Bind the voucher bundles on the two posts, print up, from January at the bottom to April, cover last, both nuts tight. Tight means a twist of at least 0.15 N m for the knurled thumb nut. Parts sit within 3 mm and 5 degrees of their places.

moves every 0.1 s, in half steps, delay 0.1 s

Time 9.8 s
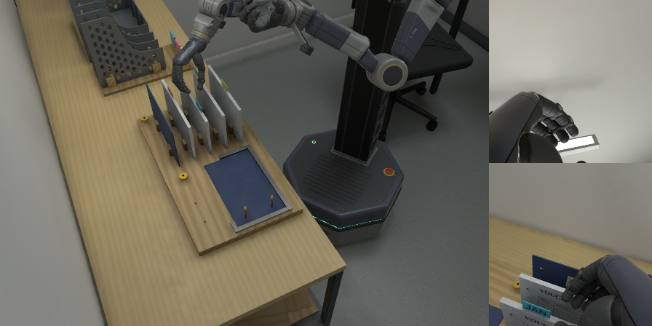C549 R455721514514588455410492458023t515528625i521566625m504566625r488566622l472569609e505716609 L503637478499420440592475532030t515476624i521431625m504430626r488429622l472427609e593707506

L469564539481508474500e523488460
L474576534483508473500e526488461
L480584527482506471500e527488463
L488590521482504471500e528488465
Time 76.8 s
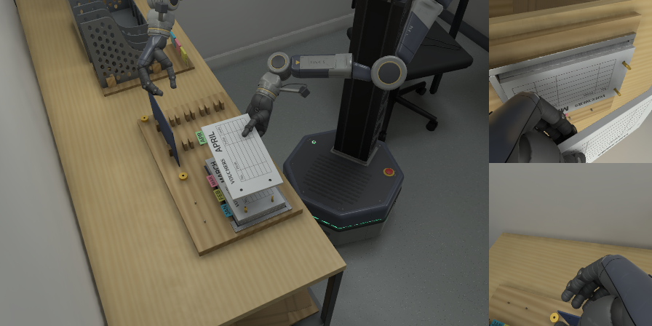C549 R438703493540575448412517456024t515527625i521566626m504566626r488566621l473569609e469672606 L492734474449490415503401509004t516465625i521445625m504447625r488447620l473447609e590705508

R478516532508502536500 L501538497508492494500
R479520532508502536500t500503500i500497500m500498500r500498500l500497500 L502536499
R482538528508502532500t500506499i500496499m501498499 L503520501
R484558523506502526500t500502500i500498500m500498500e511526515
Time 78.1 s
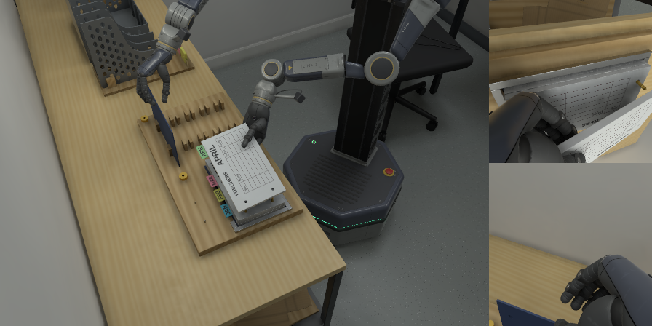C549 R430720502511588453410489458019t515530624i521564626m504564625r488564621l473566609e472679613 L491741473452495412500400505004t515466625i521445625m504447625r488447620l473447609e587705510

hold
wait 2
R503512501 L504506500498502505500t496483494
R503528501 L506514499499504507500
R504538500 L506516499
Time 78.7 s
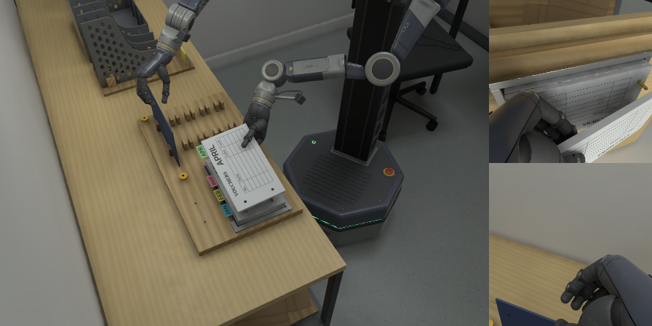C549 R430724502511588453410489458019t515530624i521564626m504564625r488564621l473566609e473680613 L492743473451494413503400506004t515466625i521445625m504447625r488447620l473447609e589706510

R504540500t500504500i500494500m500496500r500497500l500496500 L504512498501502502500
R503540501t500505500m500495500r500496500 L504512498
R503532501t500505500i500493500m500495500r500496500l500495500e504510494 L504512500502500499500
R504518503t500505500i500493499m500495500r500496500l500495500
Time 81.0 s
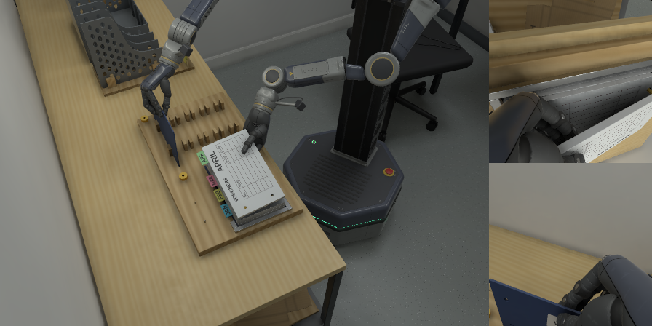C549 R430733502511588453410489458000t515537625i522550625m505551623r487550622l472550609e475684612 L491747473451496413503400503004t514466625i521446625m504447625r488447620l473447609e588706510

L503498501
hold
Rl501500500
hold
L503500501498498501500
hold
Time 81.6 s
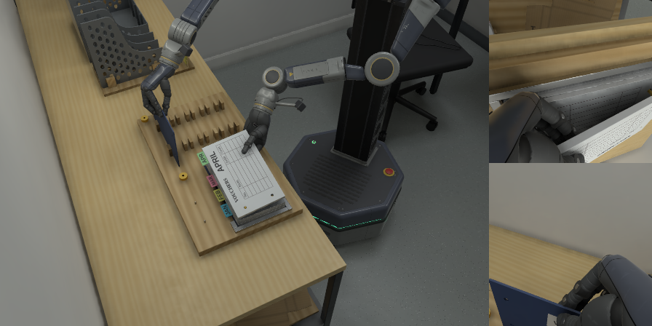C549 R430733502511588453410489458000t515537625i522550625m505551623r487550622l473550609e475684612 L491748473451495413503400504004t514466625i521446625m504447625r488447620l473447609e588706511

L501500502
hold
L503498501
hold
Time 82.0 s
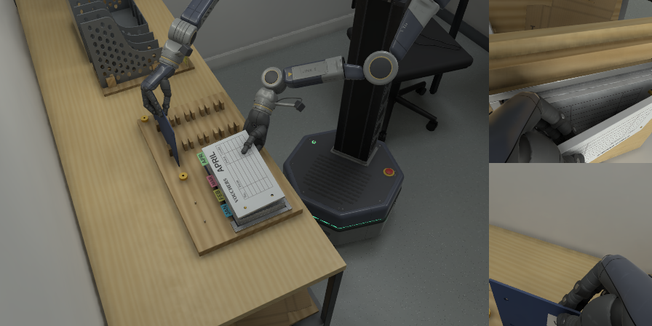C549 R430733502511588453410489458000t515537625i522550625m505551623r487550622l473550609e475684612 L491748473452495413503400504004t514466625i521446625m504447625r488447620l473447609e587705511

L503498501500498500500t498487496i500507498m500504498
L503496501505498497500t499496498i500502499m500502499
L504494503513500494500t500501500i500499500m500499500r500499500l500499500
L502494508519500489500t500502500i500498500m500498500r500497500l500498500
L498496514525500486500t500503500i500497500m500497500r500496500l500496500
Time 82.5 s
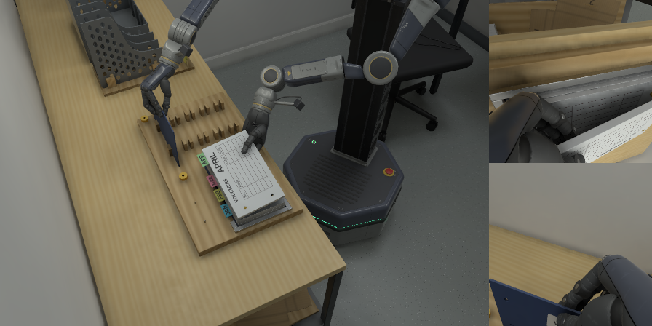C549 R430733502511588453410489458000t515537625i522550625m505551623r487550622l473550609e475684612 L492748473452503412499400497008t514467625i521444626m504445626r488446620l473447609e587705510

L492498526526500486500t500504500i500496500m500497500r500495500l500495500
L487502535526500486500t500502500i500494500m500493500r500494501l500493500
L485502540522500490500t501500500i500495500m500493499r500495501l500492500
L485502540516500492500i500497500m500494499l499495500
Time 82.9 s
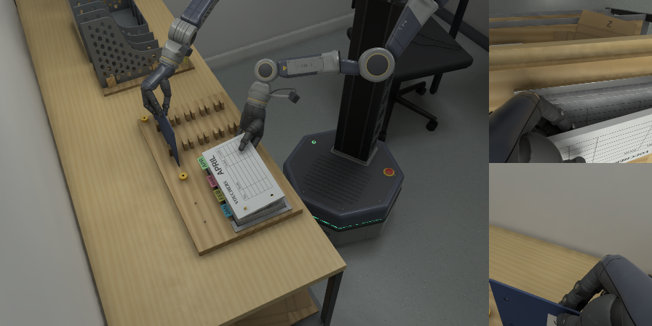C549 R430733502511588453410489458000t515537625i522550625m505551623r487550622l473550609e475684612 L489749479454525415489403478016t514470625i521438626m504439626r488439621l473439609e581701512

L486502542511500495500l500496500
R502494499 L486502542507500497500m500496500r499499500
R502476499 L487498543i500501500m500501501l500499500
R504454500t503524490i498492496 L492492544500500500500i500502499m500503500
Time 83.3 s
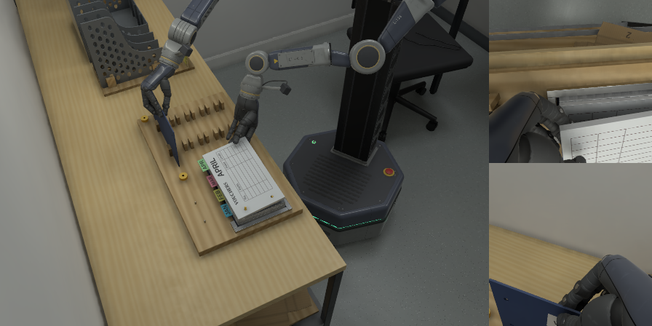C549 R430733502512588454410490458000t515537625i522550625m505551623r487550622l473550609e474684612 L485750488455533417485406471020t515470625i521435626m504434625r488437622l473434609e576698517

R507436497 L507480543i500503499m500503500
R509428491e482464495 L520468539
R510434484e482464489 L528466531
R511448482e487474486 L527468520
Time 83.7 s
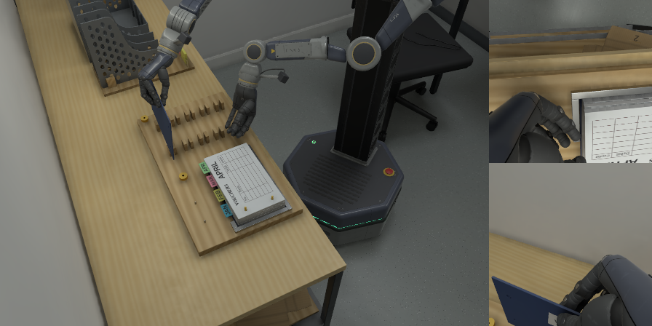C549 R431719501511588453410489458000t515538624i520550625m505551623r488549621l473550609e471677612 L486745497454533417485406471017t515470625i521438625m504437625r487436622l473434609e577700517

R508470489 L517480512i500499500
L506492504
hold
hold
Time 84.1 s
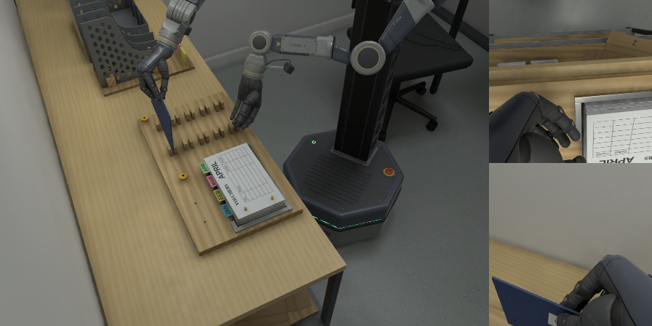C549 R432714499511588453410489458000t515538624i520550625m505551623r487549621l473550609e471676611 L489742499455533417485406471018t515470625i521437625m504437625r487436622l473434609e578701517

R508494494497500495500 L520488506496502502500t500504500i500496500m500496500r500496500l500496500
R516488488496498486500 L538480511494504505500t500507500i500493500m500493500r500493500l500493500
R526482481493498477500 L537484503487510510500t500506500
R533478476493498470500 L527488492478514515500
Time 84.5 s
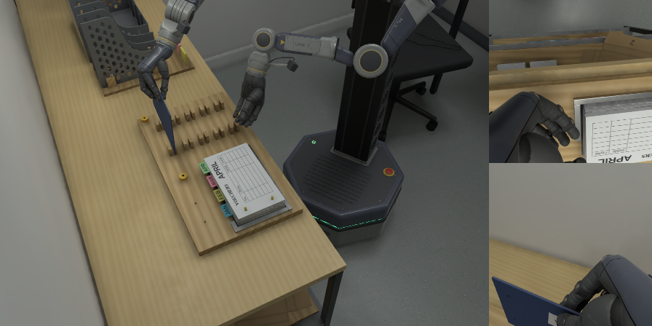C549 R434713497518586452410495457000t515538624i520550625m505551623r487549621l473550609e470675609 L493739501452529417487404474027t515474625i521432625m504432625r487431622l473429609e585705515

R536478472492498468500 L520492486473516517500
R535480471489496467500e495498476 L517492485472518520500
R536480472489496467500 L517492485472518520500e551522483
R536476472491496467500 L518492487473518517500e551520485
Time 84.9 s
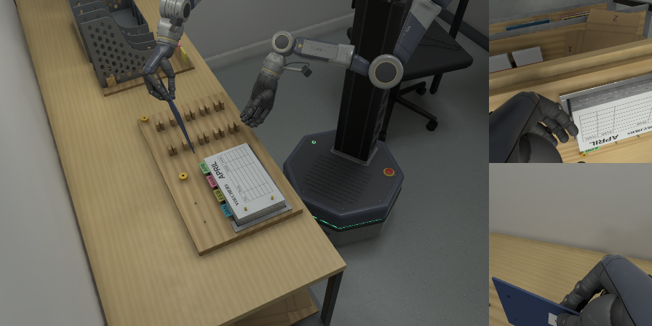C549 R442708490539575447412514455000t515538624i520550625m505551623r487549621l473550609e469675604 L497737498439505421498400495031t515476625i521430625m504430625r487429622l473428609e596712511

R536480472491498467500 L517492485474518519500
R536480472491498467500t503525489i500492496r501497498 L517492485474518519500
R536480472491498467500 L517492485472518520500
R537480471489496467500 L517492483472518520500
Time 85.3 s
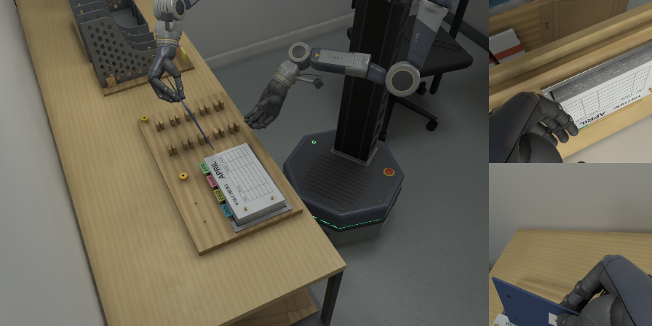C549 R450704484558559444419533452000t515538624i520550625m505551623r488549621l473550609e470677599 L499734495430481431512402514031t515476625i521430625m504430625r487429622l473428609e609716510

R537480471489496467500 L517492483474516519500
R536480472491498467500 L517492483473516517500
R537482471491498467500 L515492484473518517500
R539482471491498467500e506512471 L514492482472518520500
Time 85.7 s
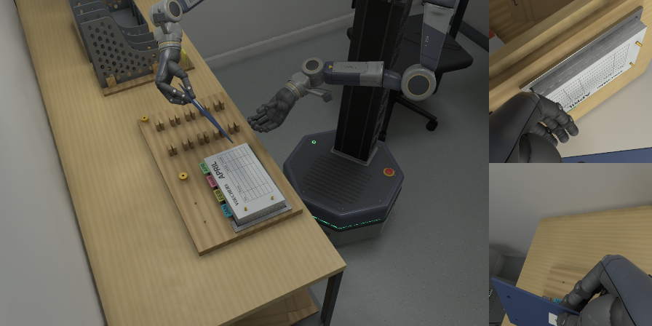C549 R458699478571539441430549447000t515538624i521550625m505551623r488550621l473550609e472681593 L502732492426459447528409532031t515476625i521430625m504430625r487429622l473428609e620719510

R537482471491496467500e507510472 L516490482472518520500
R536482472490496469500 L515490484473518517500
R529484478491498476500 L512492488480514514500
R522490485494500483500 L508494489485510511500
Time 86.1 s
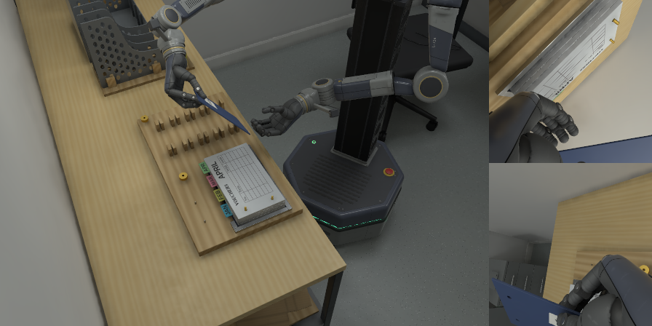C549 R466695471579517441445560442000t515538624i521550625m505551623r488550621l473550609e473684588 L505730489427440467544422543031t515476625i521430625m504430625r487429622l473428609e624717506

R513494494498500490500 L506496495492506506500
L504496500496502502500
hold
Rt503524490i500493497r500498499
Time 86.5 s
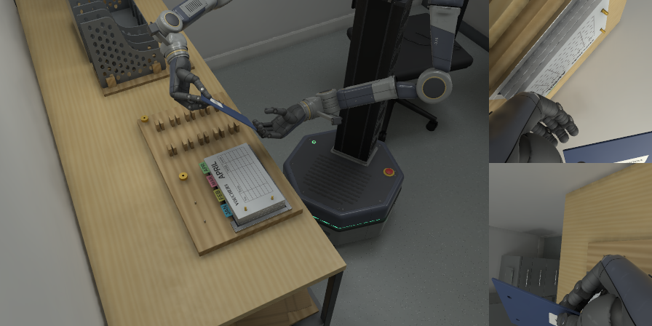C549 R468694470580510441449562441000t515538624i521550625m505551623r488550621l473550609e474685587 L506729488428436473549426546031t515476625i521430625m504430625r487429622l473428609e625716504

L501500497
L494506492495496504500
L486512489489494510500
L482514489485494511500
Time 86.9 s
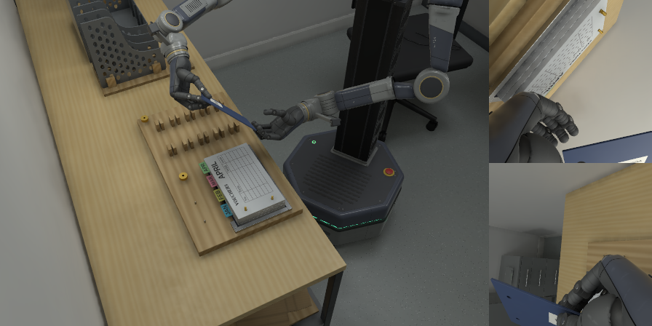C549 R468694470580511441449562441000t515538624i522550625m505551623r488550621l473550609e474685587 L504730487431433474550429550031t515476625i521430625m504430625r487429622l473428609e620715504

L479508488486496509500
R503496501 L478492490492498506500
L476474491
L471462489
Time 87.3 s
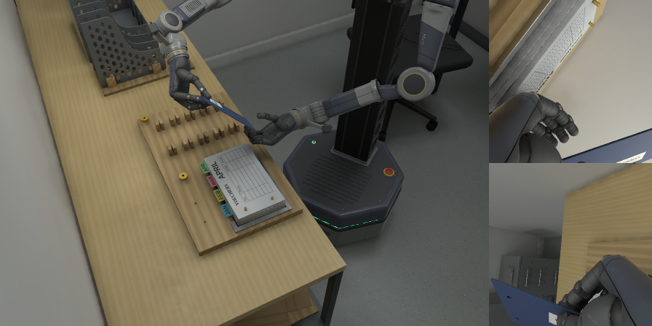C549 R468693470580511441449562441000t515538624i522550625m505551623r488550621l473550609e474685587 L499729484435428477552435555031t515476625i521430625m504430625r487429622l473428609e611713503

L465454487t500494500i500503500m500504500r500504500l500504500
L461452487t500493500i500504500m500505500r500505500l500505500
L460452485i500504500m500505500r500505500l500505500
L466458489t500495500i500504500m500505500r500505500l500505500
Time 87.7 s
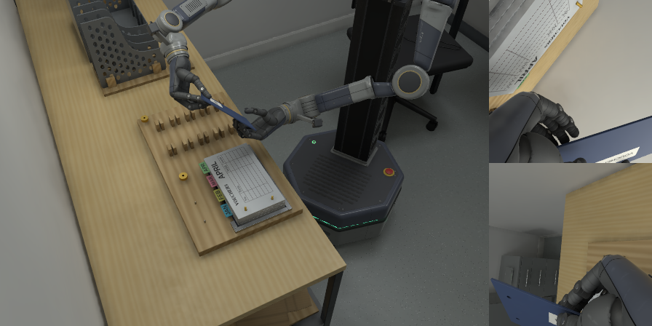C549 R468693470580511441449562441000t515538624i522550625m505551623r488550621l473550609e474685587 L490719481435428477552435555021t515470625i521434625m504435625r487434622l473432609e605709501

L474468492t500495500i500504500m500505500r500505500l500504500
L488482497t500495500i500504500m500505500r500505500l500504500
Lt500495500i500504500m500505500r500505500l500504500
L504498500t500495500i500504500m500505500r500505500l500504500
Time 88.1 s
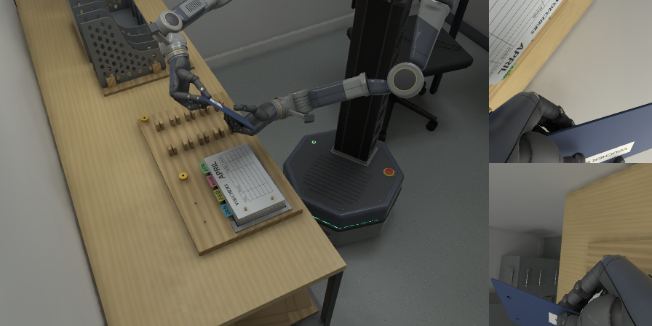C549 R468693470580511441449562441000t515538624i522550626m505551623r488550621l473550609e474685587 L486715480434428477552435555010t515464625i521439625m504441625r487440622l473437609e602708500

Lt500495500i500504500m500505500r500505500l500504500
Lt500494500i500504500m500505500r500505500l500504500
Li500504500m500505500r500506500l500504500
Lt500499499i500505500m500500499l500504500
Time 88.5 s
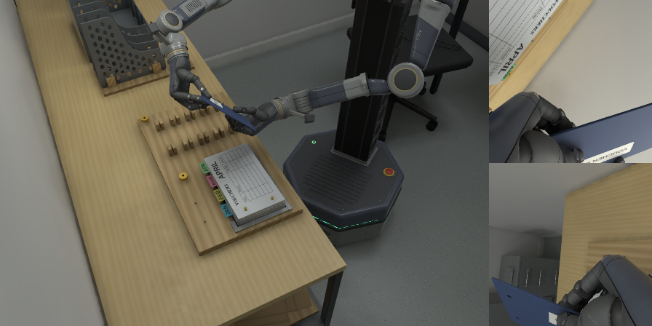C549 R468693470580511441449562441000t516538624i522550626m505551623r488550621l473550609e474685587 L486715480434428477552435555001t515460625i521443625m504445626r487446622l473442609e603708500

Li500505500r501500499l500504500
Lm500499499l500503500
Rt504525489i499493497 Lt501489497i499502499m500504500r501502499l500504500
Lt502481494i499505497m500506499r500502499
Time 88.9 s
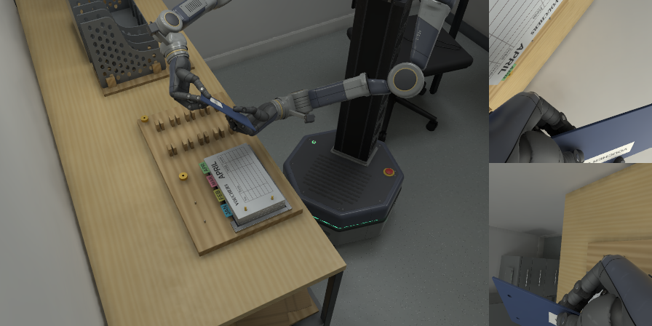C549 R468693470580511441449562441000t516538624i522550626m505551623r488550621l473550609e474685587 L486715480434428477552435555000t515461625i521446626m504446625r488446621l473447609e603708500

Lt502476491i499509496m501507498
Lt502479491i499511495r500502499
Lm501507496
hold
Rt502520492i499495498 Lt501480492
Rt501508498i500498500m500499500r500499500
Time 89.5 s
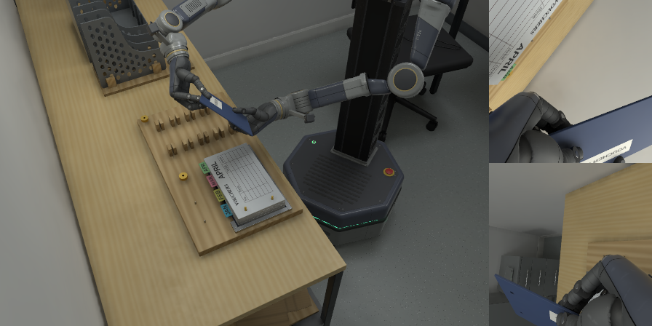C549 R468693470580511441449563441000t516538624i522551626m505551623r488550621l473550609e474685587 L486715480434428477552435555000t515458624i520445625m504446625r487447621l472449609e603708500

Rt500499500i500501500m500501500r500501500l500501500
R501498502t500498500i500502501m500502500r500502500l500502500
Rt500498499i500504501m500504500r500504500l500504500
R501496502t500498499i500506501m500505500r500505500l500505500
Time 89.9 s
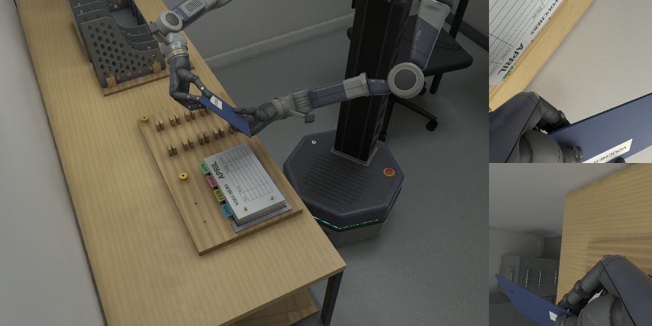C549 R468694470580511441449563441003t516534625i522551626m505552623r488551621l473551609e474685587 L486715480434428477552435555000t515458624i520445625m504447625r487448621l473449609e603708500

R499494503t500490499i500518499m500512501r500511500l499513500 L504500500
R485488507i500516498l499511500 L518508496502500499500
R473480513501498502500t499500500i500509499m500502501r500505501l500506500 L534516493504498498500
R467482529501494511500t499496501i500506500m499506501r500509501l500509500 L534520493512494497500
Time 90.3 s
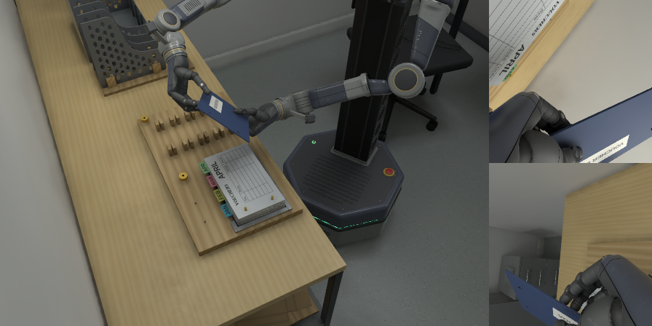C549 R465692471580511441449563441024t516526624i521566625m505564624r488561621l472564609e473683586 L488717479434429476552434555000t516458624i520444625m504447625r488448621l473449609e606709500

R468488546500488520500t500488500i500511500m499514500r500511500l500514501 L524520495523490492500
R476500558501484526500t500479500i499519499m500522500r500517500l499523500e489480523 L514514496528486489500
R489510558502482528500t500475500i499524500m500525501r500522501l500521499 L504512498530484488500
R498514556503482530500t500483500i500517500m500518500l501514498 L500512500530486488500t500481492i500513495m500507497
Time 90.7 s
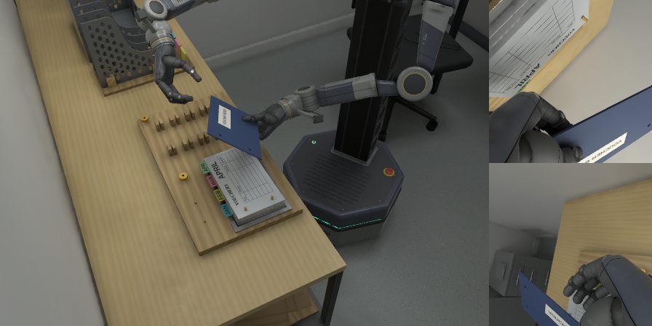C549 R458691481583524449446555436054t515512625i521582625m504581625r488577622l472584610e471680592 L492721477432439459543422546000t516458624i520444625m504447625r488449621l473449609e609713504

R501514555501482530500r500514499 L502510499530486488500
R501514555501482530500l500504498 L502508499530486488500
R501516555503482530500 L502510499530486488500
R500514557503482530500 L499510498530486488500
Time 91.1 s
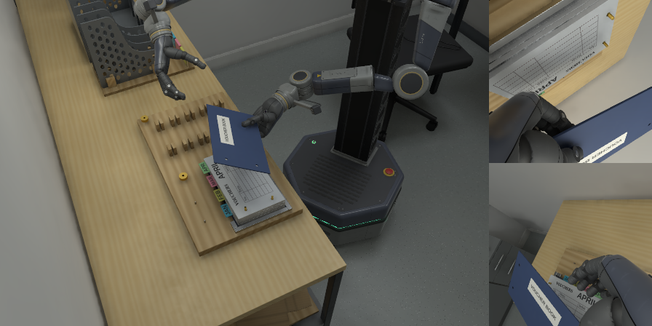C549 R458696493581543461443543429080t515499624i521594625m504595625r487594621l473593608e471680599 L492725476433457440531410531000t516458624i522444625m504447625r488449621l473449609e606713506

R499514555502482528500 L499508498530486488500
R501514555502480528500e503496534 L499508498530486488500
R501514555503480530500e502492537 L501510497530486488500
R502514556501482530500 L500508496530486488500
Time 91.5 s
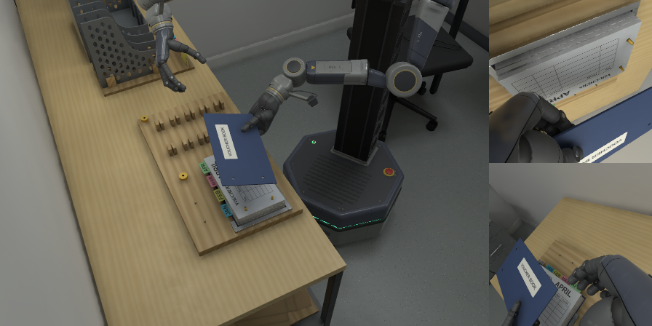C549 R457700506575560472446532422081t515499624i521594625m504595625r487595621l473592608e472680608 L491728475437478425520403512000t516458624i522444625m504447625r488449621l473449609e601711507

R502514556501482530500 L498510496530486488500
R503516554502482528500 L499518498524488491500
R502516552502482528500 L502528499519490493500
R502512543502486523500 L502534499513494494500
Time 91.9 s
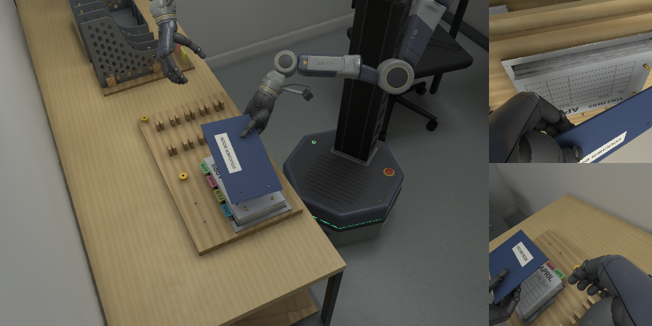C549 R456704518563576482451521415081t515499624i521594625m504595625r487595621l473592608e474681616 L491733474444499417512401493000t516458624i522444625m504447625r488449621l473449609e595708507

R502506532501490517500 L502534499t499482492m501507496
R502502519502494508500 L504524498
R505500506
hold
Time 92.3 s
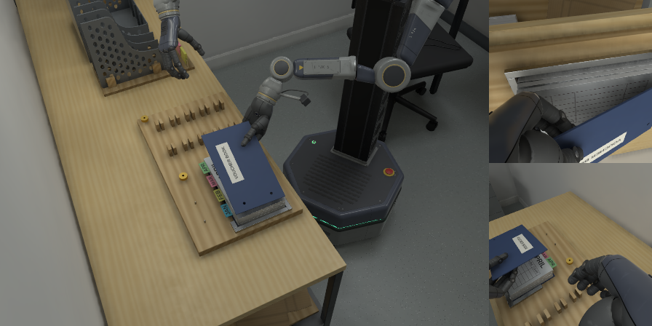C549 R455706524555582487455516412081t515499624i521594625m504595625r487595621l473592608e476682619 L491739474446503416510401490000t516459624i522445625m504447625r488449621l473449609e594708508

hold
L501502502498500496500
L500508500497498493500
L500510500495498494500
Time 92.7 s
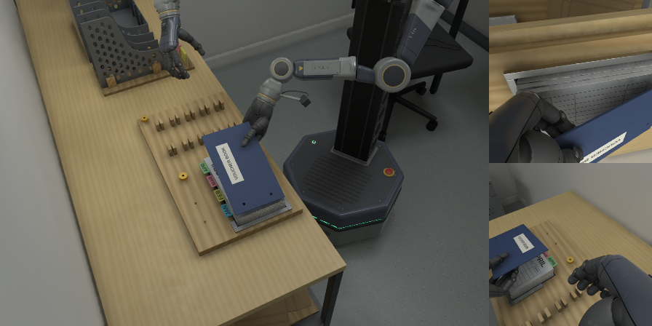C549 R455706524556582487455517412081t515499624i521594625m504595625r487595621l473592608e476682619 L491740474446504416508401490000t516459624i522445625m504447625r488449621l473449609e593708508

L502512499496498495500
L504512500
L504512500
L504512500
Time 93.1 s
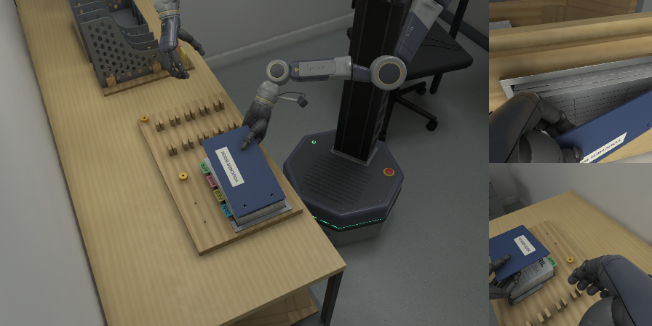C549 R455706524556582487455517412081t515499624i521594625m504595625r487595621l473592608e476682619 L491743474447504415505400492000t516459624i522445625m504447625r488449621l473449609e592707509

R503498501 L503512501
hold
hold
hold
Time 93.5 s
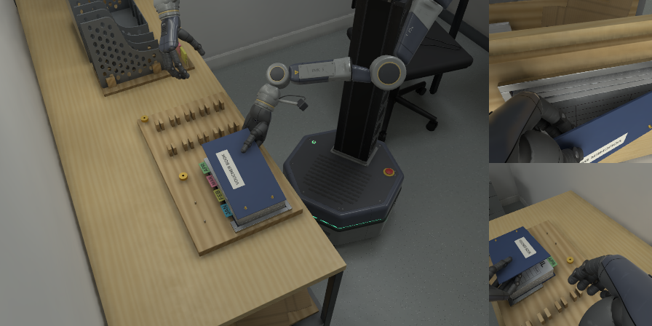C549 R455706524556582487455517412081t515499624i521594625m504595625r487595621l473592608e476682619 L491745474447503415505400493000t516459624i522445625m504447625r488449621l473449609e592708509

L502496499505500496500t500490497i499506498m500504499
L503494501512500492500t500499500i500501500m500501500
L502494508519500489500t500501500i500499500m500499500r500498500l500498500
L498496514525500484500t500502500i500497500m500497500r500497500l500497500
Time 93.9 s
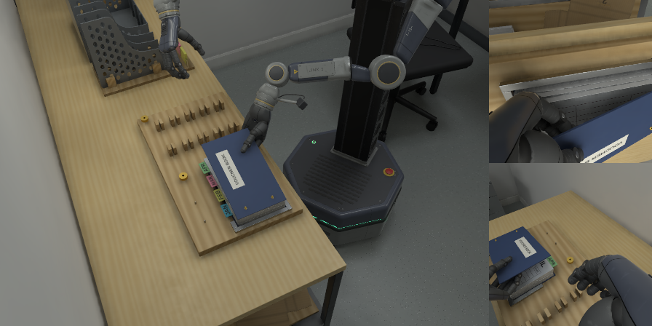C549 R455706524556582487455517412081t515499624i521594625m504595625r487595621l473592608e476682619 L491745474447511416501401486000t516460625i522445626m504447626r488448621l473449609e590706508

L492500526527500483500t499503499i500496499m500496499r500495500l500495500
L487502535525500484500t499509500i500492500m500492500r500491500l499490500
L485502538520500486500m500493500r500492501l500493500
L484500541515500491500t500505500i500497500l500495500
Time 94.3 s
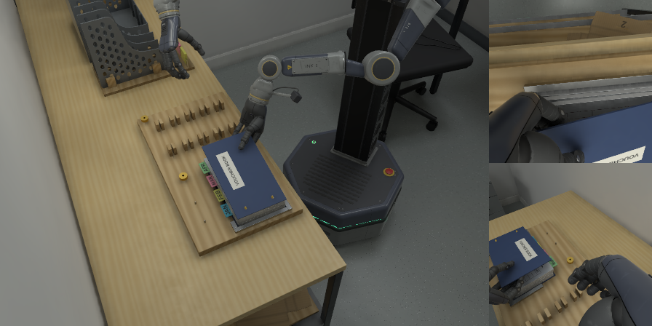C549 R455706524556582487455517412081t515499624i521594625m504595625r487595621l473592608e476682619 L488746480450533420489406468012t515466625i522438625m504440625r488441621l472440609e583701510

L486500542511500495500r500498501l500495500
L486500542507500497500i499501500r500499500
L489498543
L493492543
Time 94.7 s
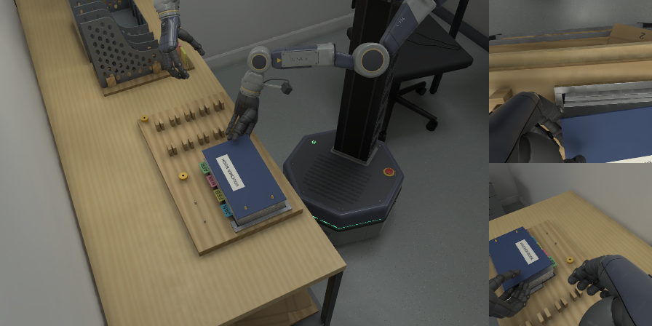C549 R455706524556582487455517412081t515499624i521594625m504595625r487595621l473592608e476682619 L484747489451541423485409461017t515469624i521436625m504437625r488437622l472435609e577698514

L506482541i500501500
L519470540
L526466532
L525468521
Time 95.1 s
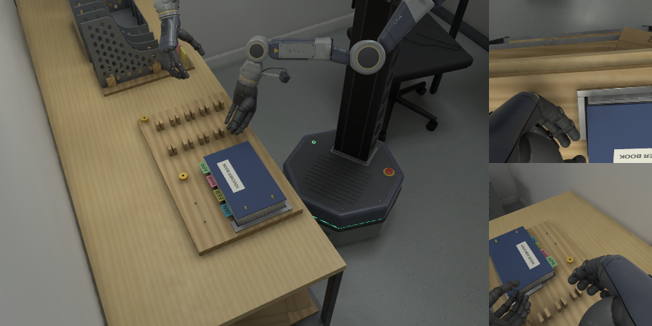C549 R455706524556582487455517412081t515499624i521594625m504595625r487595621l473592608e476682619 L486743498451541423485409461017t515469624i521437626m504437625r488436622l472434609e579700515

L518480511
hold
hold
hold
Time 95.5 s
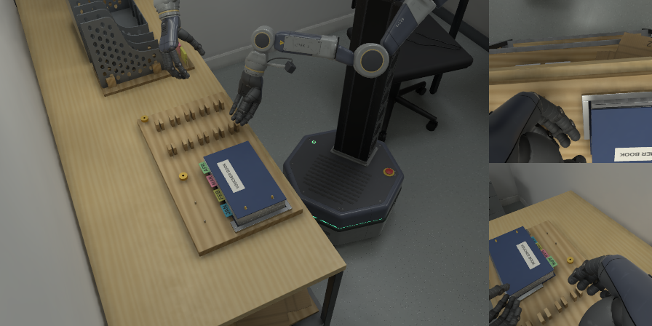C549 R455706524556582487455517412081t515499624i521594625m504595625r487595621l473592608e476682619 L488739500451541423485409461017t515469624i521437626m504437625r488436622l472434609e580701514

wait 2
Ri500501500
Rt500498500i500504500m500502500r500493500l499502499
Rt500493500i501507500m501506501r500468492l501483503
Rt500490499i502508499m502509500r502449469l505455491
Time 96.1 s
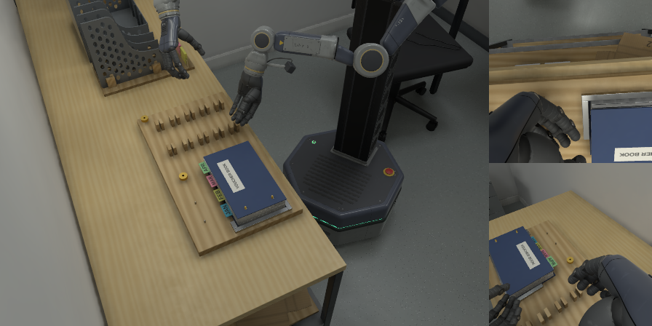C549 R455706524556582487455517412084t515498624i521597625m504596625r487589621l473591609e475682619 L488739500451541423485409461017t515469624i521437626m504437625r488436622l472434609e580701514

Rt500492498i502506499m502509500r503458452l507449464
Rt500496499i501504499r502481458l503470451
Rr501496477l500494463
Rl499503486
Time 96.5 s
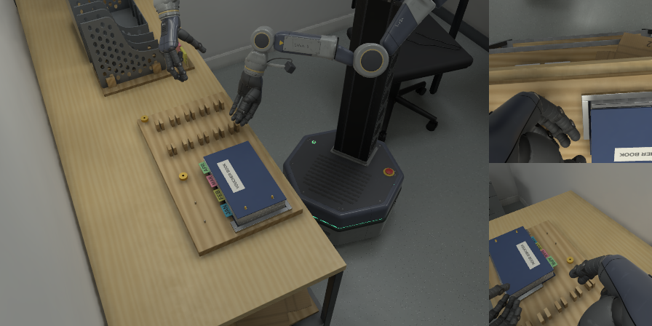C549 R455706524556582487455517412096t515488623i523605624m506606625r490541572l479537569e476682619 L488739500451541423485409461017t515469624i521437626m504437625r488436622l472434609e580701514

Rr500500498l500501496
R501500502500498504500t500508501i500488501m500492500r500500498l501500498 L512496497498498501500t500507500i500494500m500494500r500494500l500494500
R499504507500496509500t500511501i500485501m500488500 L529490491495496503500
R497508512500492515500t500513501i500487500m500488500r500500499e502496508 L551484483491494504500i500495500r500495500
